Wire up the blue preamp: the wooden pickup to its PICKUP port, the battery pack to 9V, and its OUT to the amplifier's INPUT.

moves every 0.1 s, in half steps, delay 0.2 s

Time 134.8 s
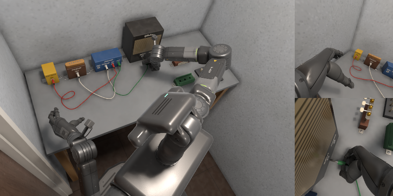C557 R532754467441578520579550535002t517534607i520557609m507545562r490543556l478542551e603671417 L446722359499561580596523484096t515512623i521394624m504394625r487393622l472396602e485750257

hold
R498498502498502498500
R499496504493508495500
R497494508493510495500
R497492508
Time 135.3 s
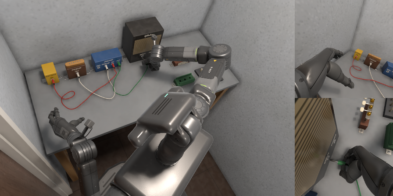C557 R532754467442579520579550534002t517534607i520557609m507545562r490543556l478542551e603671418 L446722359499561580596523484096t515512623i521394624m504394625r487393622l472396602e485750257

R495494509
R499498506
R500502502
R498504500
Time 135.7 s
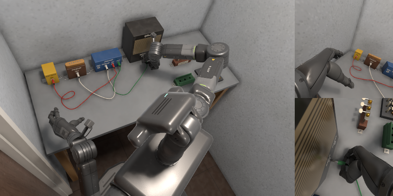C557 R532753469444581520582549529002t517534607i520557609m507545562r490543556l478542551e600670419 L446722359499561580596523484096t515512623i521394624m504394625r487393622l472396602e485750257

R494502499
R492498499
R494494499
R496494503
